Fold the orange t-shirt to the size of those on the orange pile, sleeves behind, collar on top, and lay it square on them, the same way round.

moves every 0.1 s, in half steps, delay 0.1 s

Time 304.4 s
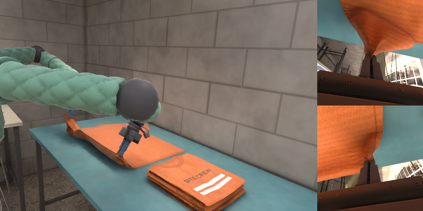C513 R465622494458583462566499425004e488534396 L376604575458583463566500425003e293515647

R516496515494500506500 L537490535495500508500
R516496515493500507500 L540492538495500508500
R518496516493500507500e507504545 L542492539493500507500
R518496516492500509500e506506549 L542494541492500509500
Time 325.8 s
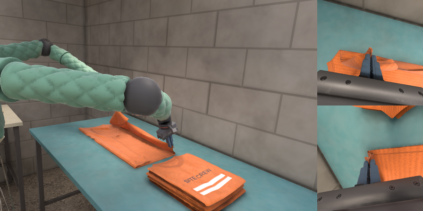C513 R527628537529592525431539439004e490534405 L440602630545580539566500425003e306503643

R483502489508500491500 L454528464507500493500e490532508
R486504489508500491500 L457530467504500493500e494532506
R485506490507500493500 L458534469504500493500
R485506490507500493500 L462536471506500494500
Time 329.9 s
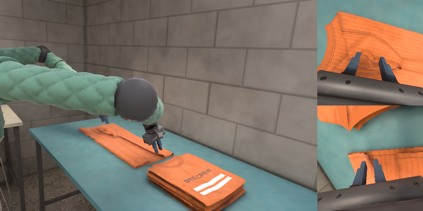C513 R511627523526594522429534438018e488532392 L422622616527593524566500425046e302513645

R508462510478500526512 L534498529475500527500
R515468514477500525500 L529504526475500527500
R515474517479500522500 L524508522478500524500
R509484513486500515500 L510506514486500515500
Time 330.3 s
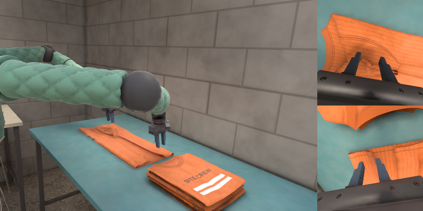C513 R514621526510599508425513435030e489529399 L429622621510599509566500425046e310513643

L501500503
R497494498500500500500
hold
hold
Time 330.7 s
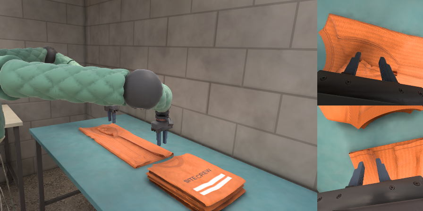C513 R515620527505600504425507434030e490528404 L430623622505600504566500425046e313515643

hold
L499502502
hold
L497498501
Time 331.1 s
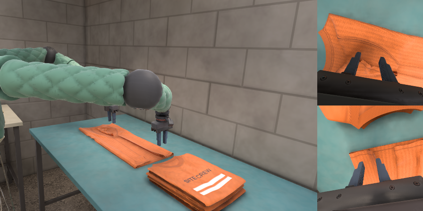C513 R515620527505600504425507434030e490528404 L430623622505600504566500425046e313515643

hold
hold
hold
B501501500
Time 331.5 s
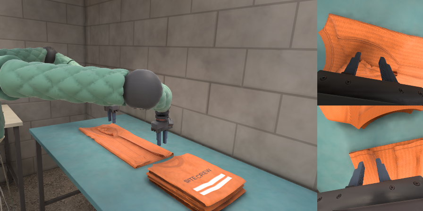C513 R515620527506600504425507434030e490528404 L430623622506600505566500425046e313515643

B506503500
B512505500
B517507500
B521509500
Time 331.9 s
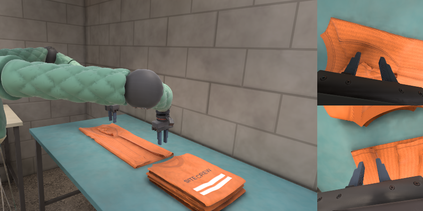C513 R517620531506600504425507434030e492528409 L432623626506600505566500425046e315515647

B523510500
B523510500
B522509500
B519508500
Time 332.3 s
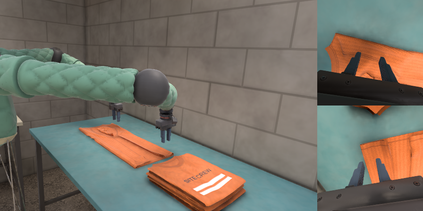C513 R521620541506600504425507434030e496528418 L437624636506600504566500425046e320515656

B514506500
B507504500
hold
hold
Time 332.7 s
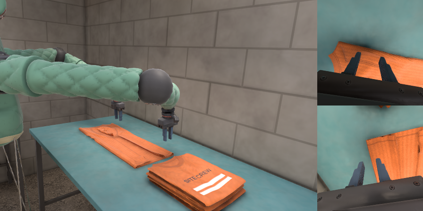C513 R523620544506600504425507434030e498528421 L438623640506600504566500425046e321515660

hold
hold
hold
hold
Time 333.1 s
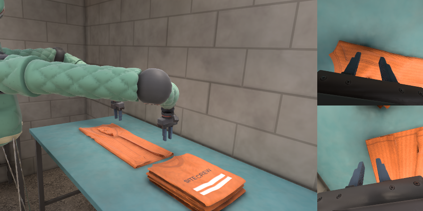C513 R523620544506600504425507434030e498528422 L438623640506600505566500425046e321515660

hold
hold
hold
hold
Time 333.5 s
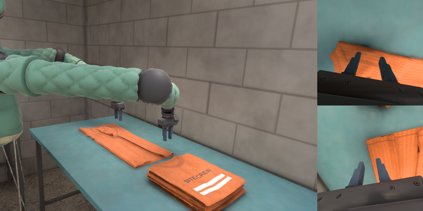C513 R523620544506600504425507434030e498528421 L438623640506600505566500425046e321515660

R498496499500492500500 L504494472
R497498498497484501503 L511488445499500502500
R498498496496482502500 L515486431498500503500e547504485
R498496496496482502504 L517486430e549500484
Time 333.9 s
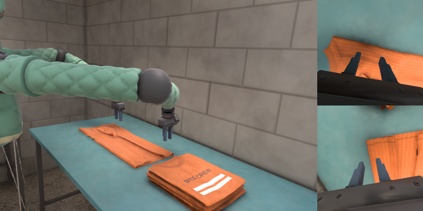C513 R523620544504600503431505428033e498528422 L440622630504600504566500425046e326514659

R498494496497480501500 L516488427496500502500e552502481
R495496497497478501500 L516488427
R495496497499478502500 L516488427499500502500
R497496498498478503503 L517488425499500502500
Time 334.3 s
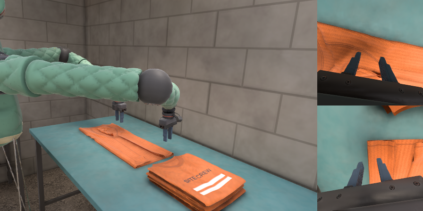C513 R523620543503600502441504419034e498528422 L444620617503600502566500425046e332513656

R498496496496478502500 L518490421498500503500e562506473
R497496498497476501500 L519492419e561504472
R497496498499476502500 L520492418497500501500e562508471
R496496495499474502500 L521492416497500501497e559514471
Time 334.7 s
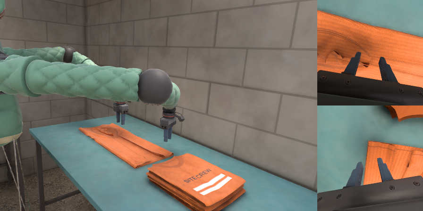C513 R523620542501600501458501409037e498528422 L449619598501600501566500425046e345512651

R496496495499474502500 L522492417e565512466
R496498495499472502503 L523494413499502502497e567512462
R498496496500472500500 L523494413e569516459
R498496496498472499500 L524496411e568516458
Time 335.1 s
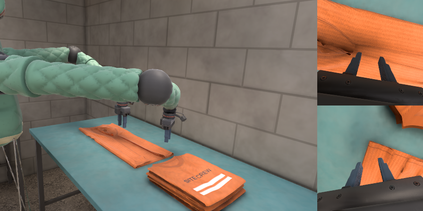C513 R523620541500600500477500403040e498528421 L455618580500600500566500424043e357512643

R497496498498472499500 L524498411e567514455
R497496498500470500500 L526496412e566516452
R495498497500470500500 L527498410e565520451
R496500495500470500503 L527500410e564518448
